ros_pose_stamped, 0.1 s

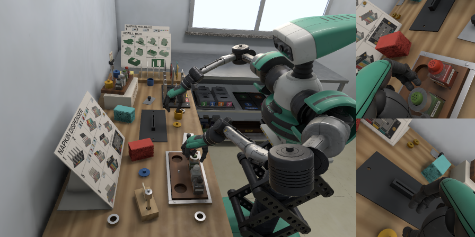R 478 -317 111, 0 0 -100, 100 -1 0, 30, tips 15 24 124, 24 69 126, 6 69 125, -10 40 66, -22 39 59. L 408 29 82, -1 -2 -100, -82 57 0, 48, tips 15 -15 124, 24 -78 125, 6 -78 125, -10 -40 66, -21 -39 59. Base. Camera 587 791 751, -11 -84 -53, -99 8 7
right_pose: {position: {x: 0.4782, y: -0.3170, z: 0.1108}, orientation: {x: -0.711, y: -0.704, z: -0.002, w: 0.000}}
right_gripper: {position: 0.0302}
right_thumb: {thumb_x: 0.0153, thumb_y: 0.0240, thumb_z: 0.1243}
right_index: {index_x: 0.0236, index_y: 0.0693, index_z: 0.1258}
right_middle: {middle_x: 0.0059, middle_y: 0.0690, middle_z: 0.1247}
right_ring: {ring_x: -0.0101, ring_y: 0.0403, ring_z: 0.0661}
right_little: {little_x: -0.0216, little_y: 0.0392, little_z: 0.0594}
left_pose: {position: {x: 0.4083, y: 0.0288, z: 0.0823}, orientation: {x: 0.464, y: -0.886, z: 0.005, w: 0.008}}
left_gripper: {position: 0.0478}
left_thumb: {thumb_x: 0.0149, thumb_y: -0.0154, thumb_z: 0.1244}
left_index: {index_x: 0.0240, index_y: -0.0782, index_z: 0.1255}
left_middle: {middle_x: 0.0063, middle_y: -0.0782, middle_z: 0.1251}
left_ring: {ring_x: -0.0098, ring_y: -0.0399, ring_z: 0.0659}
left_little: {little_x: -0.0214, little_y: -0.0392, little_z: 0.0593}
base: {forward: 0.0000, left: 0.0000, turn_left: 0.000}

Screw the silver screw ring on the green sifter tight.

right_pose: {position: {x: 0.4786, y: -0.3177, z: 0.1106}, orientation: {x: -0.711, y: -0.704, z: -0.002, w: 0.000}}
right_gripper: {position: 0.0303}
right_thumb: {thumb_x: 0.0154, thumb_y: 0.0240, thumb_z: 0.1243}
right_middle: {middle_x: 0.0059, middle_y: 0.0691, middle_z: 0.1247}
right_ring: {ring_x: -0.0102, ring_y: 0.0397, ring_z: 0.0659}
right_little: {little_x: -0.0209, little_y: 0.0393, little_z: 0.0590}
left_pose: {position: {x: 0.4095, y: 0.0275, z: 0.0829}, orientation: {x: 0.661, y: -0.750, z: 0.010, w: 0.003}}
left_gripper: {position: 0.0480}
left_thumb: {thumb_x: 0.0155, thumb_y: -0.0152, thumb_z: 0.1244}
left_index: {index_x: 0.0240, index_y: -0.0775, index_z: 0.1255}
left_middle: {middle_x: 0.0062, middle_y: -0.0783, middle_z: 0.1251}
left_ring: {ring_x: -0.0098, ring_y: -0.0398, ring_z: 0.0658}
left_little: {little_x: -0.0207, little_y: -0.0392, little_z: 0.0586}
